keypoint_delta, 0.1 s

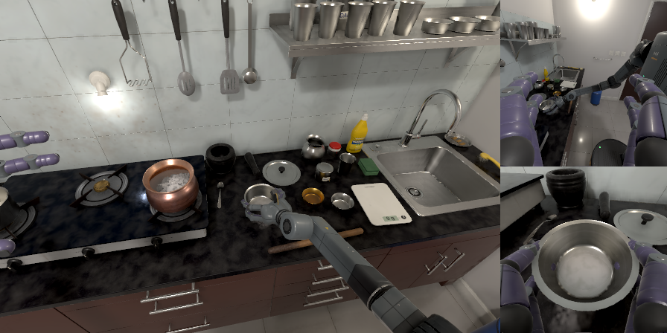R 46 784 670, -38 47 80, 90 0 43, 129, tips 22 -73 175, 22 76 175, -22 68 176, -22 -63 176. L -315 242 237, 96 11 27, 28 -4 -96, 151, tips 22 88 176, 22 -88 176, -22 -88 176, -22 88 176. Camera 826, 0 66 75, 100 0 0

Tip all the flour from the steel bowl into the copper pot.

R500502500513500506486501494t500529502i500459503m500455496r500542495 L501500500
